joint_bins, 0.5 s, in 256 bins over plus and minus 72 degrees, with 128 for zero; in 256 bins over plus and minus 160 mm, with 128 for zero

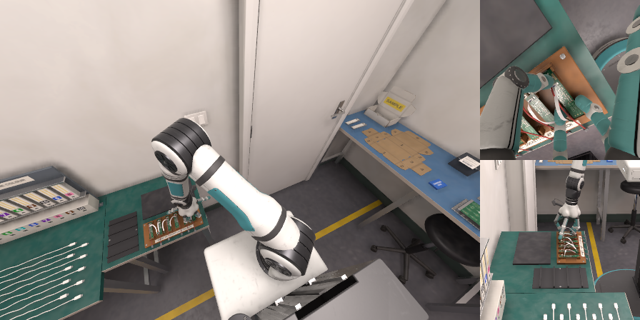R joints -35 48 116 -26 10 -120, 450 253 835, 14 1 -99, -99 -1 -14, 43, tips 0 -28 145, 112 -36 130, 18 24 147, -17 24 147, -113 -37 129. Torso joints 790. Base. Camera 9 156 1731, 58 -25 -77, -40 -92 0

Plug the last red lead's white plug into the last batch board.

128 121 131 134 131 122 83 128 127 128 128 128 128 128 128 128 128 128 128 128 128 128 129 128 128 128
